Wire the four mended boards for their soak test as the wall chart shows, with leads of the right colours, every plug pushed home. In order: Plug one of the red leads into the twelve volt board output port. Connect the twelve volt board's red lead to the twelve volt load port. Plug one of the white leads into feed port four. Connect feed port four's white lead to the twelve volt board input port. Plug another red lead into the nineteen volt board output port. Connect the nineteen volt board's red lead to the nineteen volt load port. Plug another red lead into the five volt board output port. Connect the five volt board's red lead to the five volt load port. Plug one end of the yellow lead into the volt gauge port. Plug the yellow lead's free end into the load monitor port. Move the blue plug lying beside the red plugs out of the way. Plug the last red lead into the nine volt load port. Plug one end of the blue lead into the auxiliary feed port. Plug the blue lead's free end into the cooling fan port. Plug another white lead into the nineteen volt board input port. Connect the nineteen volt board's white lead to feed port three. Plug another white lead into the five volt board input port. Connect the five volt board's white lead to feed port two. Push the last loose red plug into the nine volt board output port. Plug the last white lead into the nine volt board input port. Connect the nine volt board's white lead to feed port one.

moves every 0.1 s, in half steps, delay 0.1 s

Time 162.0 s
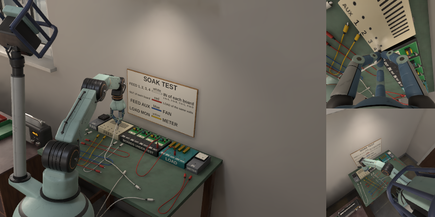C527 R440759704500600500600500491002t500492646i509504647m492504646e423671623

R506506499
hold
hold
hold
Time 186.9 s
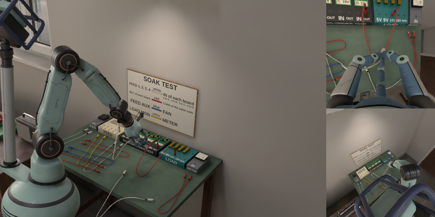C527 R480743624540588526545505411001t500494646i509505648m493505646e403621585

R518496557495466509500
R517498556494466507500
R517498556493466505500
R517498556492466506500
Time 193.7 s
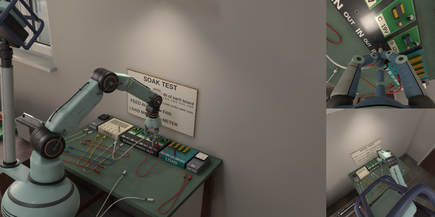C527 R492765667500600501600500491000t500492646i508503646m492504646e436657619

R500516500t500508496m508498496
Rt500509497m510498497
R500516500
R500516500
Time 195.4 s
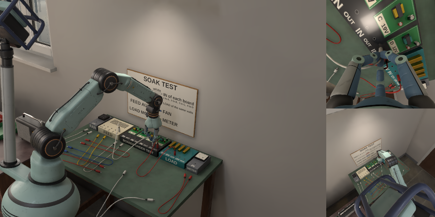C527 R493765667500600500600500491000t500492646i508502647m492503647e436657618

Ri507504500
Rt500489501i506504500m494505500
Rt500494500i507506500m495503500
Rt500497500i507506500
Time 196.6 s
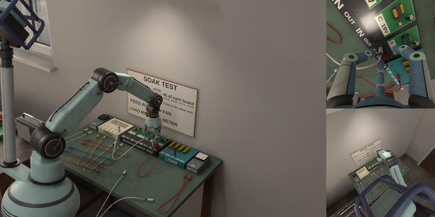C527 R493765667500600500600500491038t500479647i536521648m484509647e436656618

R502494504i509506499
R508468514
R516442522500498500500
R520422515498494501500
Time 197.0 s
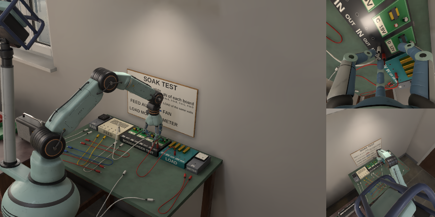C527 R494760669500600500600500491046t500479647i546527647m484509647e436656618

R523416497498490501500i501500500
R535442459500488500500
R546474426500490500500
R553494410500490500500
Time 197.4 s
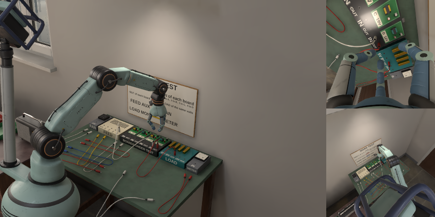C527 R500746664500600500600500499046t500479647i547527647m484509647e436653615

R550502409500490500500
R548504410498490501500
R549504411497490499500
R550504409499490498500
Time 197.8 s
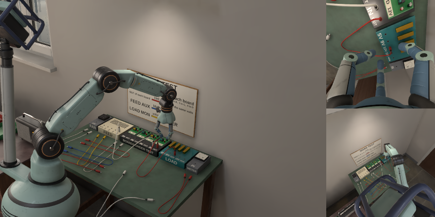C527 R511746644500600500600500507047t500479647i547527647m484509647e440651606

R551504406500490500500
R550504409498490501500
R550504409497490499500
R549504411499490498500
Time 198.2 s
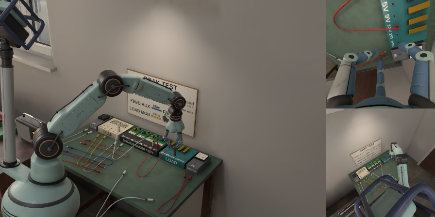C527 R522746624500600500599500515047t500479647i547527647m484509647e446651598

R549510411500490500500
R544532420500488500500
R535558435497484499500
R521580463497480499500
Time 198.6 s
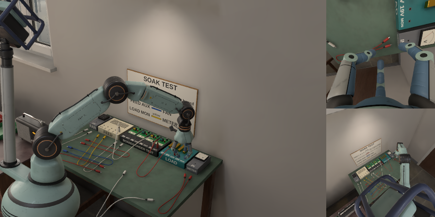C527 R532752605500600500597500524047t500479647i547527647m484509647e453656590

R509590485499480498500
R502586495499488498500
R500568500500496500500
R500536500
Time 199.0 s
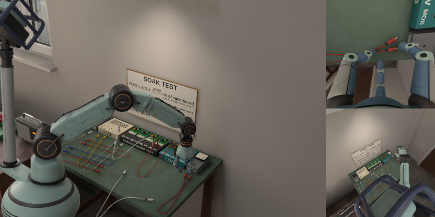C527 R534770602500600499594501534047t500479647i547527647m484509647e459664589

hold
hold
hold
R501520506499504498500
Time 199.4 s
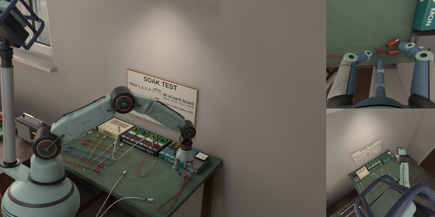C527 R534773601500600500594500535047t500479647i547527647m484509647e460667589

R500538511497508499500
R499536507
R499526503
R500516500
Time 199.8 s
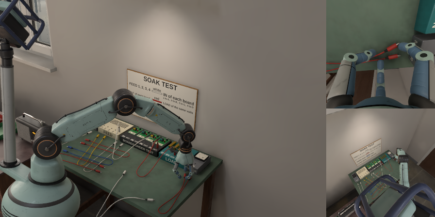C527 R534779603500600498595501531047t500479647i547527647m484509647e462670590

R501510502
R499508503
R500508504
R501506502
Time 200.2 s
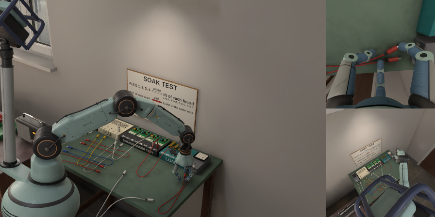C527 R534782603500600498595500531047t500479647i547527647m484509647e462672591

hold
Ri501501499
hold
hold
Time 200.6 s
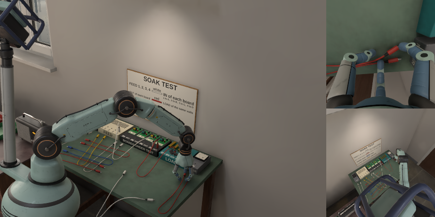C527 R534782604500600498595500531047t500479647i547527646m484509647e463673591

Rt500509500m506496500
Rt500510501i499500501m507496500
Rt500511499i498499501m508495499
Rt500508498i497499502m507496498
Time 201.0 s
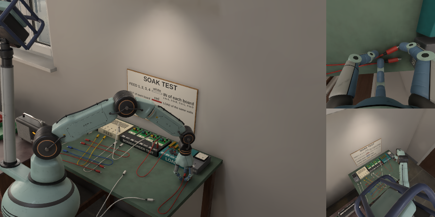C527 R534782604500600498595500531038t500487647i548528646m489506647e462673591

Ri497498502
Rt500504499
Ri496497500
Ri496497498
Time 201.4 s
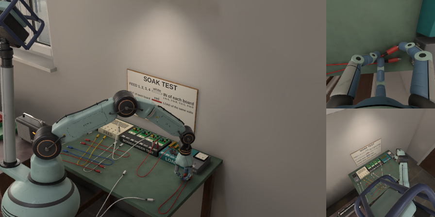C527 R534782604500600499595500531033t500491647i547527648m492505647e462672591

Ri498498498
Ri499500498
Ri501501498
Ri501503499
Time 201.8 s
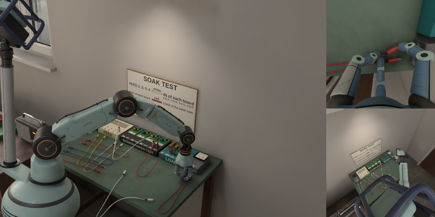C527 R534782603500600499595500531032t500491647i546526646m492505647e462672591

Ri502503501
hold
Rt500491499i500500501m493503499
Ri499498501m493503500
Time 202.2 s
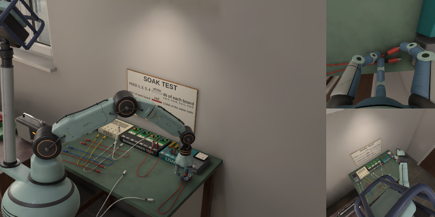C527 R534782603500600498595500531034t500491647i548529646m492506647e463673591

Rt500489500m493504500
hold
hold
hold
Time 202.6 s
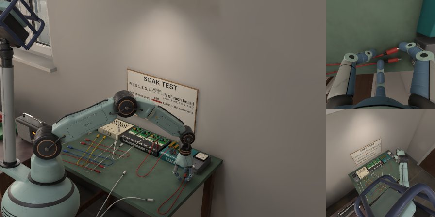C527 R534782604500600498595500531047t500479646i547527647m484509646e463673591

hold
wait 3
R499482498503500501500
R498464494
R499458492502500499500
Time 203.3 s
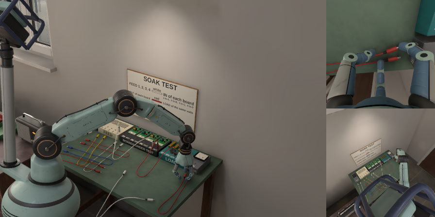C527 R534779603500600499595500531047t500479646i547527647m484510646e462672590

R498462494
R499478498
hold
R500500500501500502500
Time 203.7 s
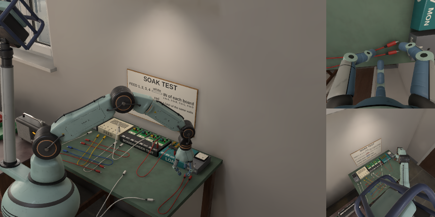C527 R534773602500600500595500531047t500479646i547527647m484510646e460667589

hold
hold
R498506501500510500500
R497512503497520499500
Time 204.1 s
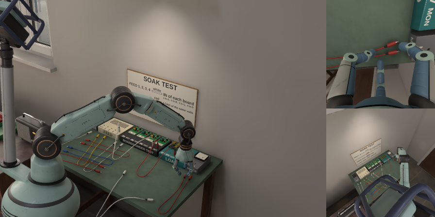C527 R534773602500600500595500530047t500479646i547527647m484510646e460667589

R495514504497522499500
R495516504498520501500
R496522502498514501500
R498524501
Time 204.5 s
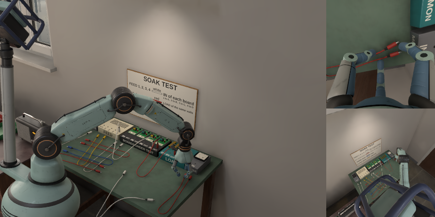C527 R533777603500600499599501515047t500479646i547527647m484510646e460668590

R500516500500500500500
hold
R499500498
hold
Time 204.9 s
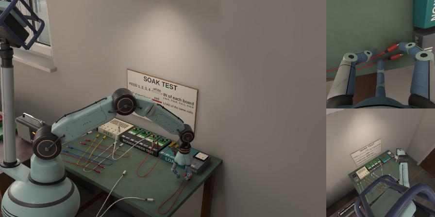C527 R533779603500600499599501514047t500479646i547527647m484510646e461670590

R500500500
R502504499
R502506499500498500500
R502506499
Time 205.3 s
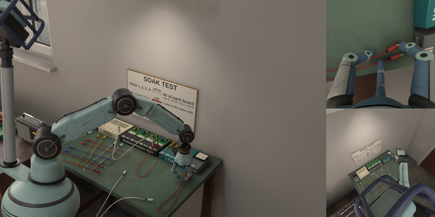C527 R533780603500600499599501514047t500479646i547527647m484510646e461670590

R500506500
R501506502
R501508502
R501510502
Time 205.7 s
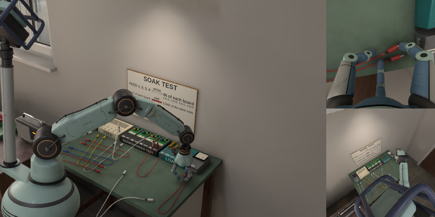C527 R533781603500600499599501515047t500479646i547527647m484510646e462671590

R502510504
Ri499500499
Ri497499499
hold
